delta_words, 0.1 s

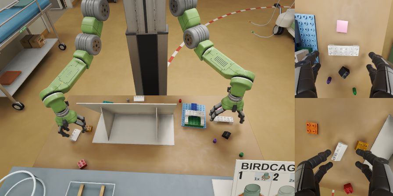R -424 748 498, 0 100 0, 96 0 28, 62, tips 19 -39 146, 18 39 147, -18 39 147, -18 -38 147. L 349 748 539, -1 100 0, 99 1 -14, 126, tips 18 71 147, 18 -71 147, -18 -71 147, -18 71 147. Base. Camera 802, -5 73 68, 100 7 0

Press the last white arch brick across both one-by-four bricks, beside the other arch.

R right 0 open 1i500500500m500500500r500500500 L left 1 close 1t500500500i500500500m500501500r500500500 B500500500
